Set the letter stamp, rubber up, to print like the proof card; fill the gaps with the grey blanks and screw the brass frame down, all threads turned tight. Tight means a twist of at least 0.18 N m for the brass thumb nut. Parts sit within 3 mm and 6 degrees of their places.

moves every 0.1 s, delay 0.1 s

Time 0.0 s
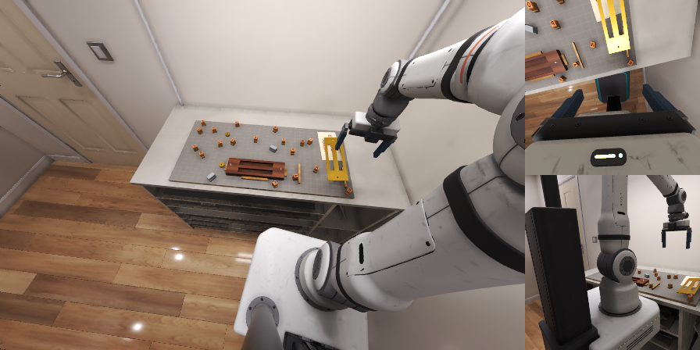C557 R575610342500600500597500474110e547511264

hold
B500500502
B500500506
B499500514
B499500524
B499500533
R499500500 B499500542
B498500550
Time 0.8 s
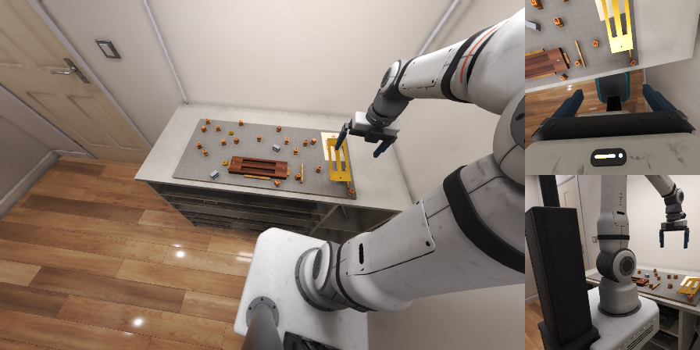C557 R575610342500600500597500474110e547511264

B498501558
B498501567
R499500501 B497501575
B497501583
B497502590
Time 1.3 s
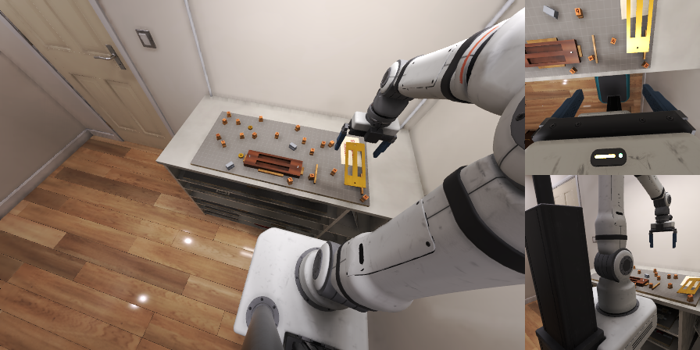C557 R575610342500600500597500474110e547511264

B497502595
B496502602
R500500500 B496503609
B497504613
R498500501500499500500 B497505618
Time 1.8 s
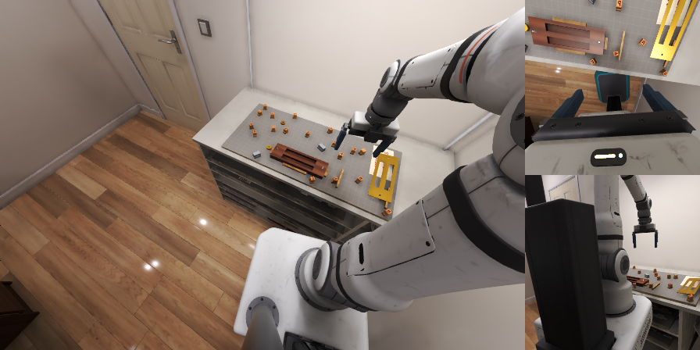C557 R575610343499600500597500474110e546511265

B495503621
B496505622
R500500500 B497509621
B495506621
B493504624
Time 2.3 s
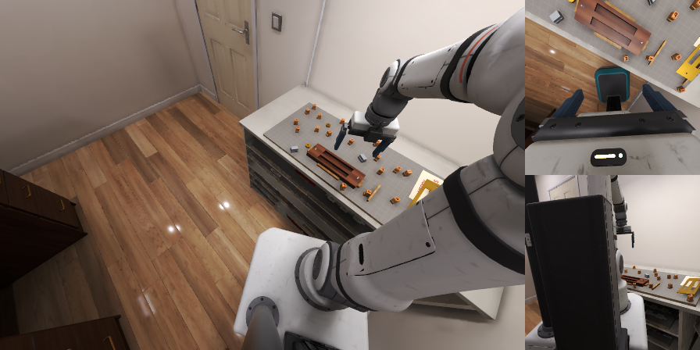C558 R575611342500600499597500475110e548511261

B498510617
B498510612
B496505609
B498509609
B499513602
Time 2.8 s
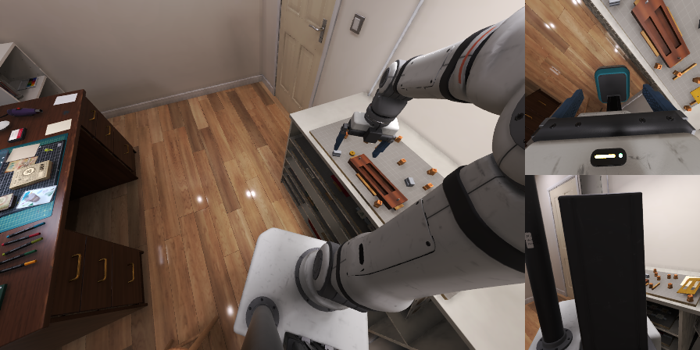C557 R574610343499600500597500475110e546511265

B496507594
B496507596
B498513586
R494503509 B496511579
B494508577
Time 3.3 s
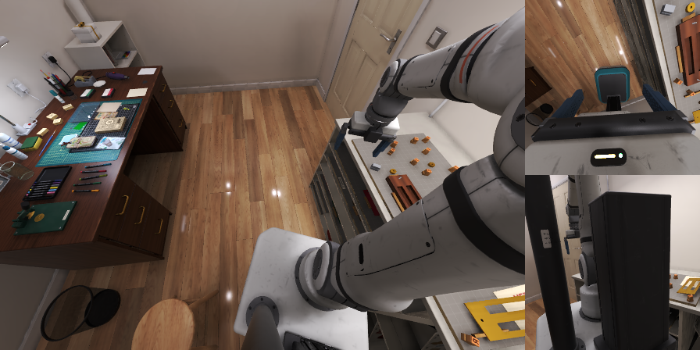C558 R575611342500600499597500475110e549511261

B497512573
B496513565
R498502504 B494510559
B495511557
B496514549
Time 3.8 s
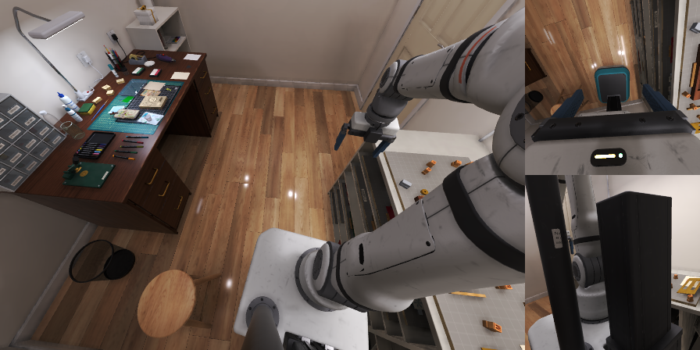C557 R574610343499600500597501475110e545511265

B495512543
R502500498500501500500 B495512538
B497514530
B497514521
R500500501
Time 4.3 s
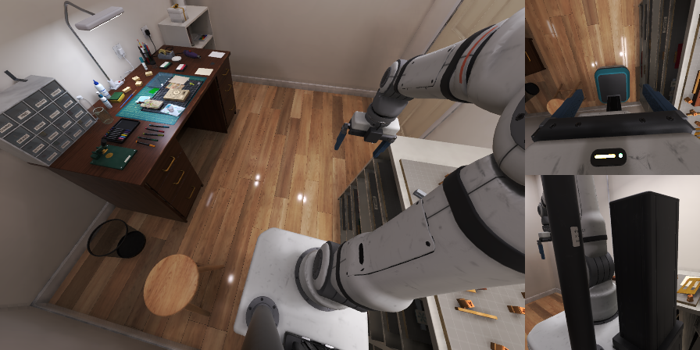C557 R575610343500600500597500474110e547511264

R503499497
hold
hold
hold
hold
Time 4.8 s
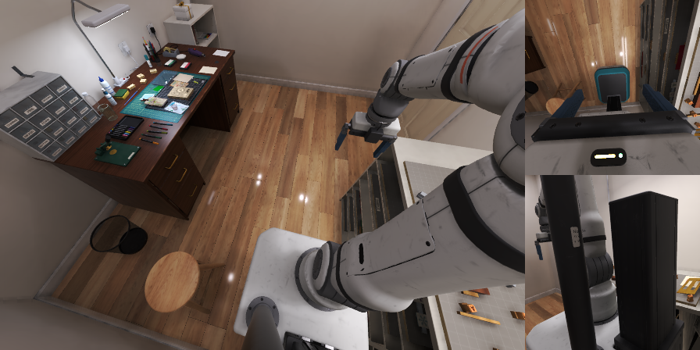C557 R575610342500600500597500474110e547511264

hold
hold
hold
hold
B501500500
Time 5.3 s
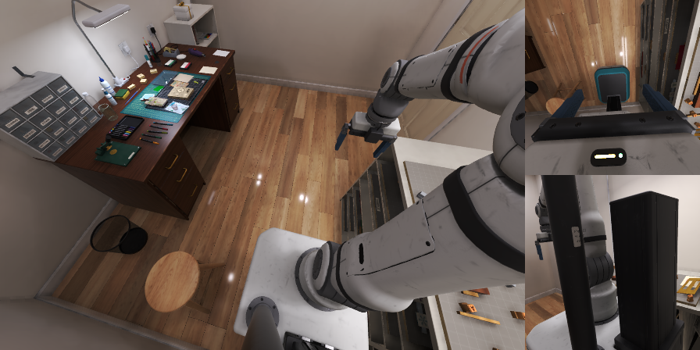C557 R575610342500600500597500474110e547511264

B506500500
B513500500
B521500499
B528499496
B534499495
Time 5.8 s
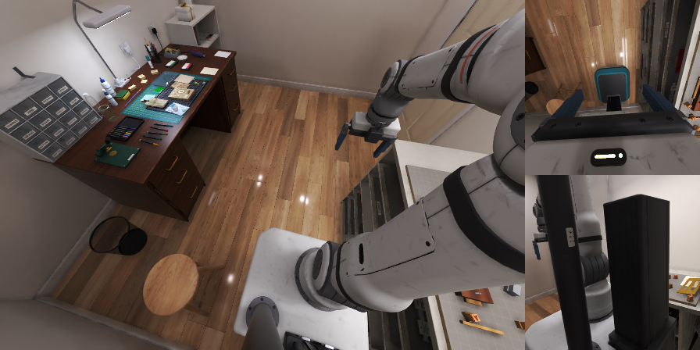C557 R575610342500600500597500474110e547511264

B540499494
B545498494
B549498494
B551498494
B552498494
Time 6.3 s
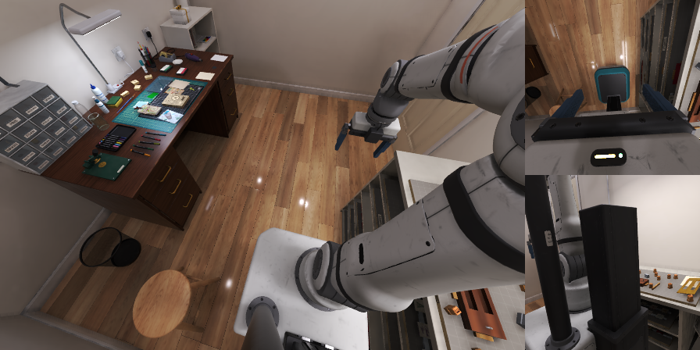C557 R575610342500600500597500474110e547511264

B553498494
B552497495
B549497496
B545497498
B541497501
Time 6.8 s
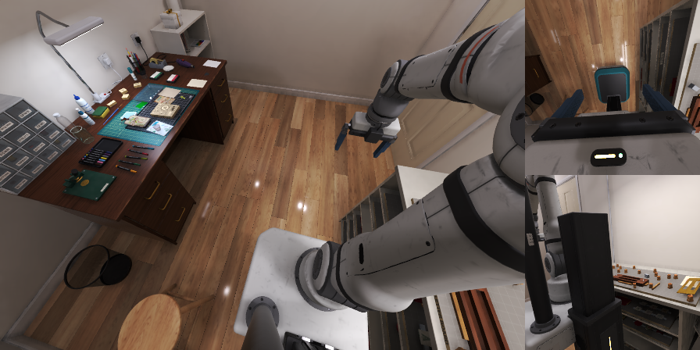C557 R575611342500600500597500474110e547511264

B536497503
B530497505
B523497506
B515496507
hold
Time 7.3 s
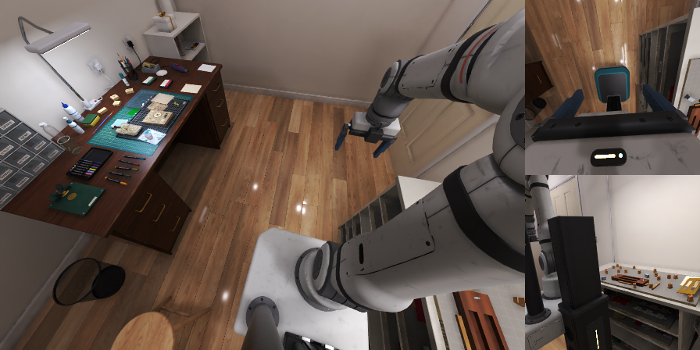C557 R575611342500600500597500474110e547511264

B502496504
B501497497
B502497488
B502497477
R501500500 B502497464
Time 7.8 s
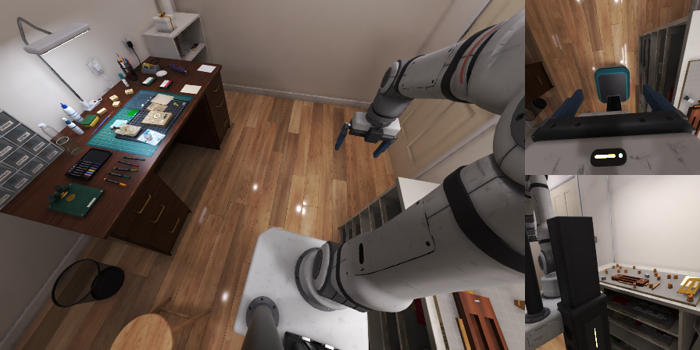C557 R575610342500600500597500474110e547511264

B503496453
B504496444
B505496436
R501500500 B505496429
B506495422
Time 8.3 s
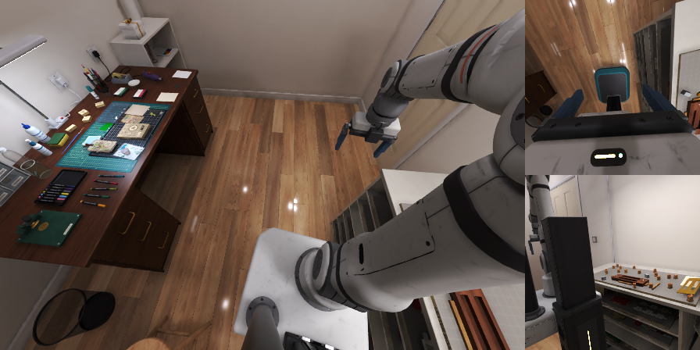C557 R576610342500600500597500474110e547511264

B506495415
B507495407
B507494402
B509492396
R503501501 B508493394
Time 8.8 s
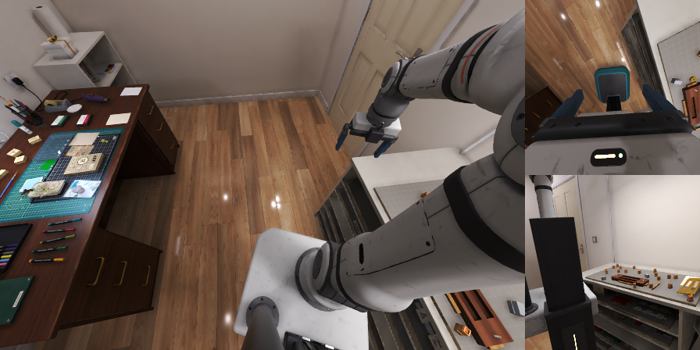C557 R575610342500600500597500474110e547511264

B508493391
B510489392
B510489393
B507492391
B510488392
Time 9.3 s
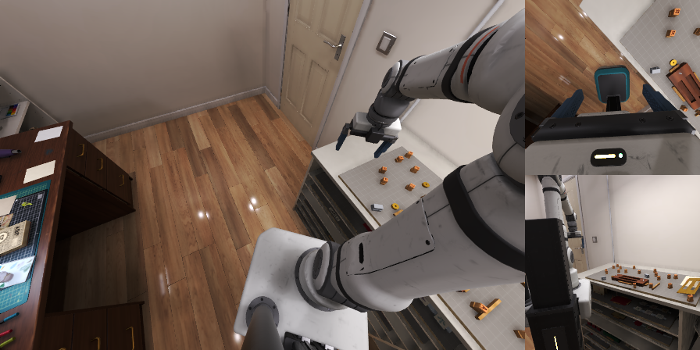C557 R576610342500600500597500474110e548511264

B513484402
B509490411
B507490408
B510484419
B507485422
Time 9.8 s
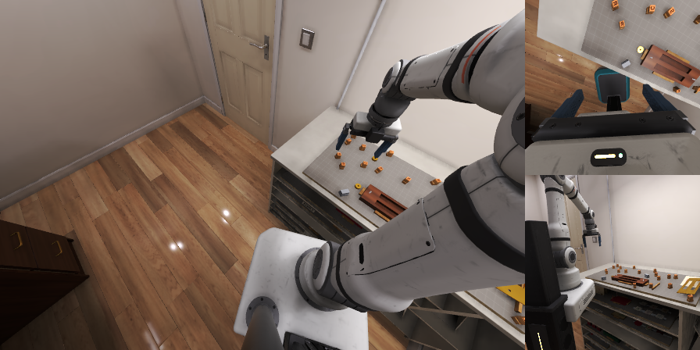C557 R576610342500600500596500474110e547511264

B505488419
B506483424
B505481433
B502484434
B503481435
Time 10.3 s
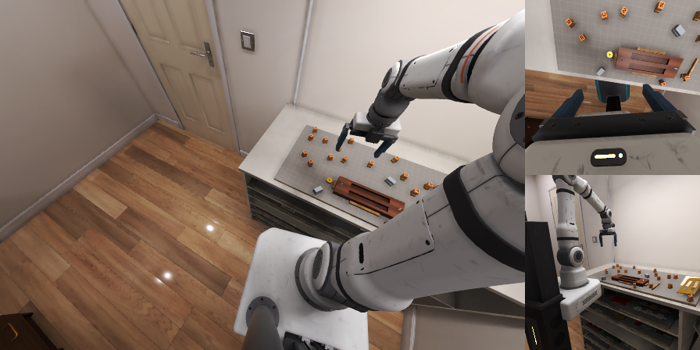C557 R576610342499600500597500474110e547511264

R500500500 B503478448
B500480456
B499480455
B500478462
R504502502 B499478466
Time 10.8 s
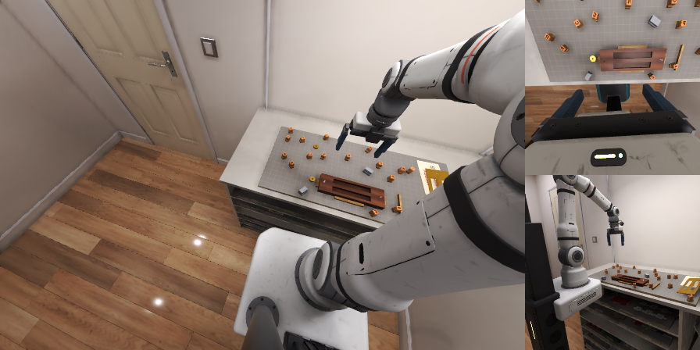C557 R576610342500600500596500474110e547511264

R499500500 B499478471
B499477479
R501500501
hold
hold
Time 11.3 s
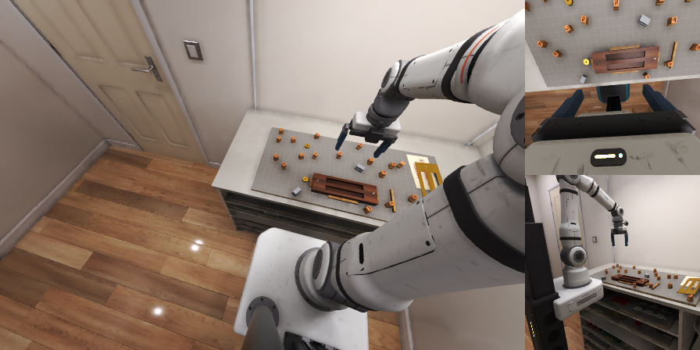C557 R575611342500600500597500474110e547511264

hold
hold
hold
hold
hold
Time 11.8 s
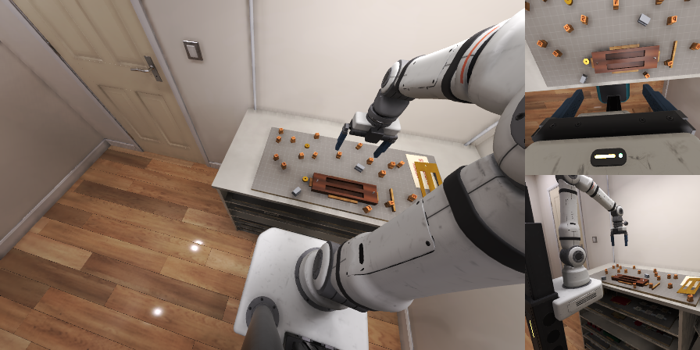C557 R575610342500600500597500474110e547511264

R500500500
hold
hold
R502500502500499500460 B500500500
R504500505500498500460
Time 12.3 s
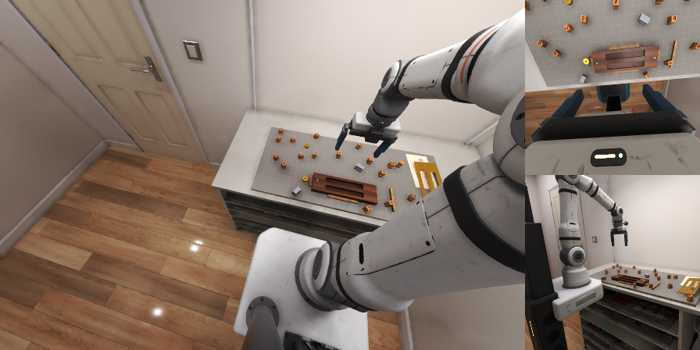C557 R576610343500600500597500474110e547511264

R511500514500495500460
R519501524500491500460
R528508535500487500460
R535516544500483500460
R539526549500481500460
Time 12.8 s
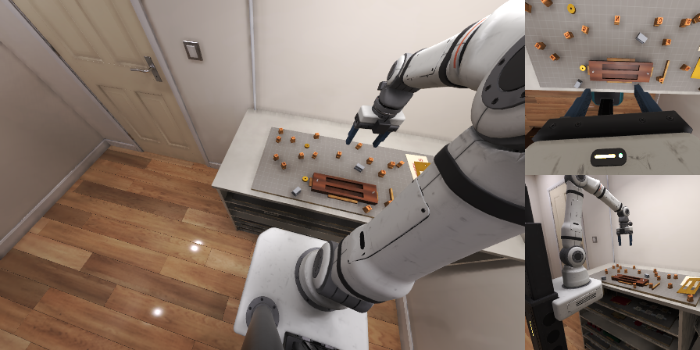C557 R587613357499600500600501493070e555514280

R540536551500481499462
R541546551501481499500
R541553552501480500500
R542557552501480500500
R541559551501480499500
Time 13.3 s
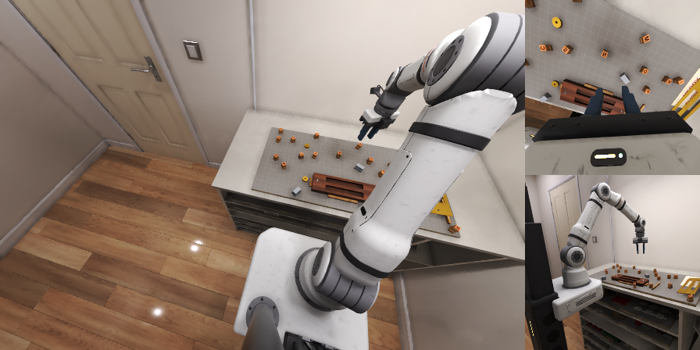C557 R608638384499600499596501528032e572533312

R538557548501481499500
R535552544501483499500
R528544535501487499500
R519534524501491499500
R510522513501495499500
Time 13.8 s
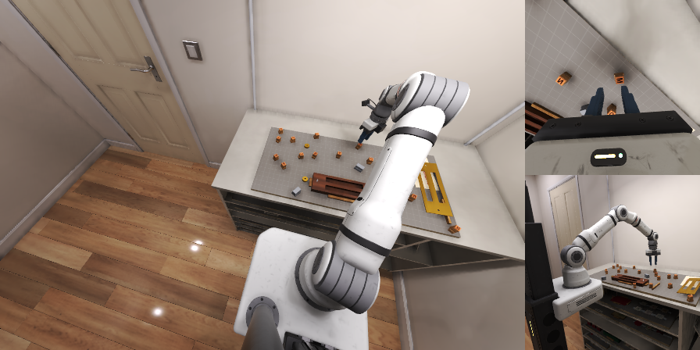C557 R625663403500600499585501553032e585560331

R504512506
R501506502
hold
hold
hold
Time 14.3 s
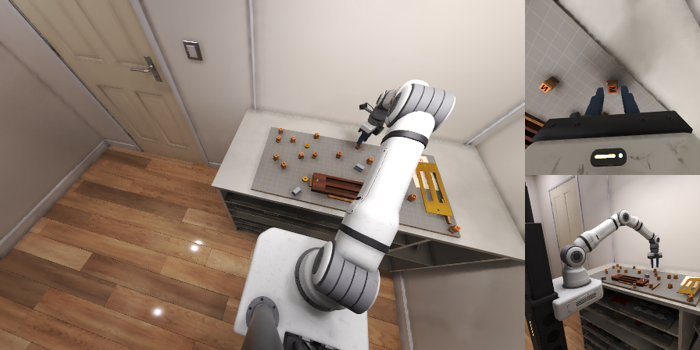C557 R626666405500600500584500554032e587563333

hold
R500501500
R500504500
R499508500500499501500
R499510500
R500512500500500500500
R500511500
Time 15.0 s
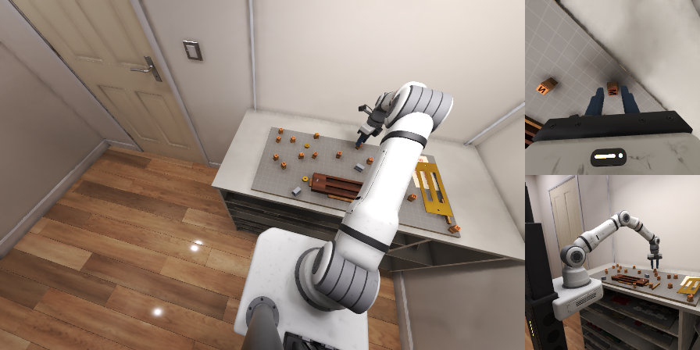C557 R626670405499600500584500555032e587566334

R499508500
R500505500
R500503500
hold
hold
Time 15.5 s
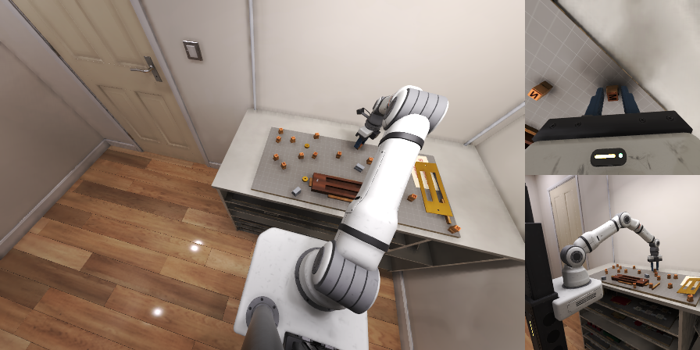C557 R626673405500600500584500555032e587567335

R500499499500500500468
hold
hold
hold
hold
hold
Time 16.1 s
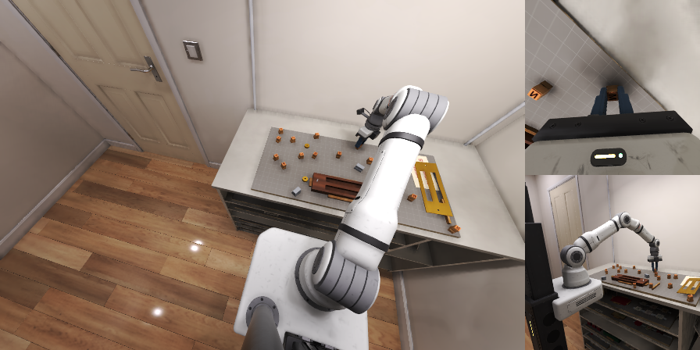C557 R626673405500600500584500555018e587567335

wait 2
R500497500
R500493500
R500486500
R499480499
R498476497500499500500
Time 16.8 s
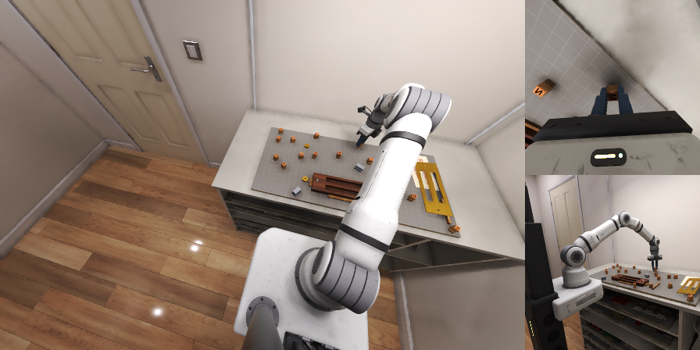C557 R626668405500600500584500555018e587564334

R496476492500497500500
R491481480500493500500
R485486467500489500500
R479492454500484500500
R475497445499480500500
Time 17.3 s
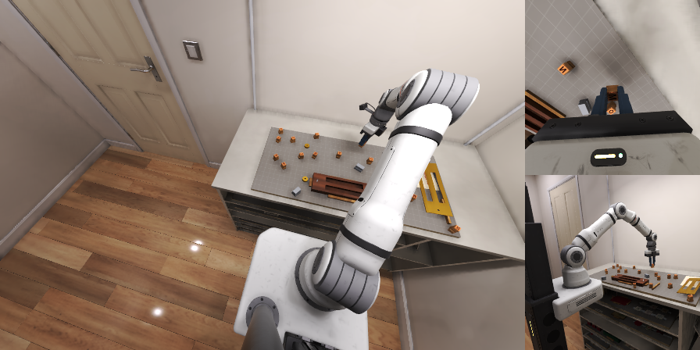C557 R619660392500600501574499567018e582548325

R473500439499479501500
R472499438499479501500
R471499438500478500500
R471500440499478500500
R475500446499481500500
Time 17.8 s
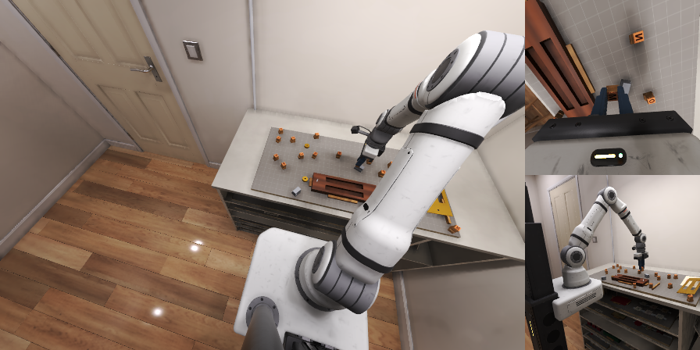C557 R605659361500600501542499591018e574530308

R480500455499485500500
R486502469499489500500
R491504482499493501500
R497507492
R499510497
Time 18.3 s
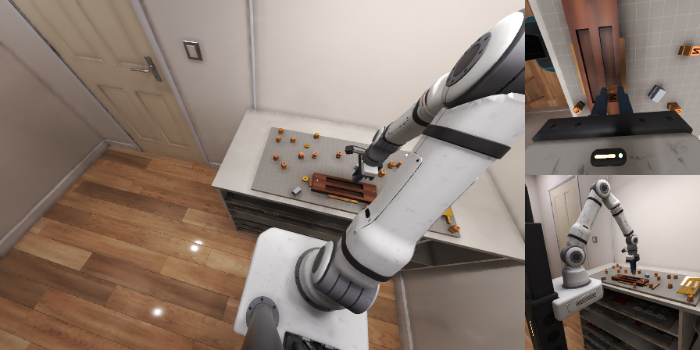C557 R598661346499600500526501597018e571525301

R500509500
R500506501
hold
R500501500
R500501500
